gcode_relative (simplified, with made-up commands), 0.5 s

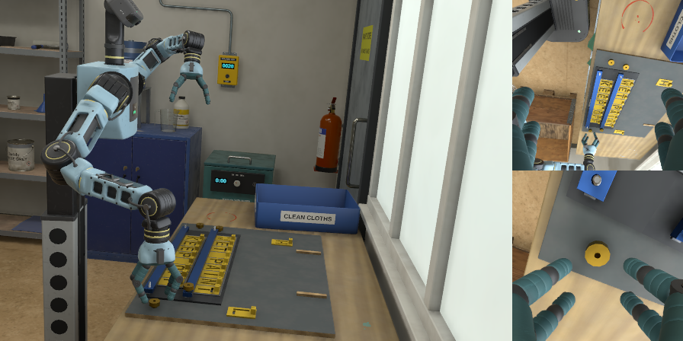R 253 -636 57, 3 -9 -100, 96 27 0, 46, tips 19 -31 131, 19 31 131, -19 30 131, -19 -31 131. L 302 139 445, -1 -34 -94, 100 0 -1, 112, tips 19 66 131, 19 -66 131, -19 -66 131, -19 66 131. Base. Camera 330 -1801 652, 12 97 -23, 99 -10 7

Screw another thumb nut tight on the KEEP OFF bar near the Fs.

T1 G91 G1 X0.0 Y-0.1 Z-10.6 A0.3 B0.0 C0.2 S36.7
T1 M100 (thumb) 0.0 4.9 0.0
T1 M100 (index) 0.0 -4.9 -0.1
T1 M100 (middle) 0.0 -5.3 0.0
T1 M100 (ring) 0.0 5.3 0.0
